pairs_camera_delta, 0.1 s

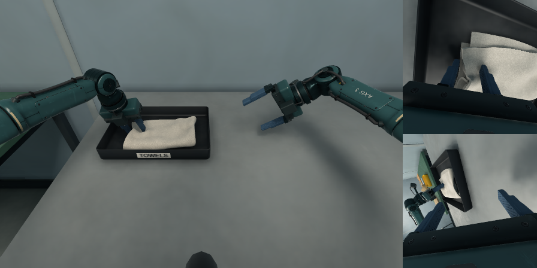R 173 -61 625, -78 38 49, 61 61 50, 110. L -226 -19 677, 15 54 83, 99 -13 -10, 43. Base. Head 0 40. Camera 1254, 0 -77 -64

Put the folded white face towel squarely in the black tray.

R: position x=+0 y=+0 z=+0 | L: position x=-5 y=-2 z=-1 grip=+8 | base forward=+0 left=+0 turn_left=+0.0
